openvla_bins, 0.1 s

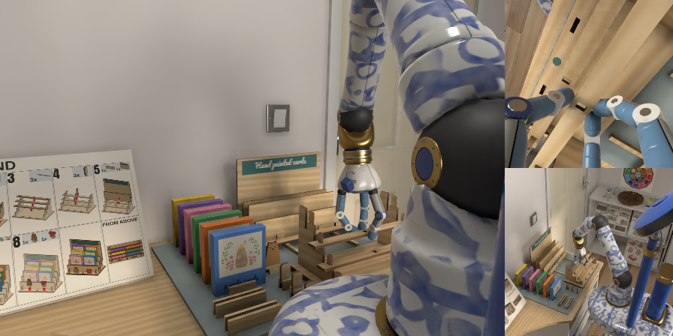R 241 138 775, 8 99 8, -49 -3 87, 18, tips 0 -27 147, 7 10 142, -8 9 142. Base. Camera 382, -1 -98 -19

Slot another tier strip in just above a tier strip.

128 128 128 128 128 128 39 128 127 128 129 128 128 128 128 128 128 128 128
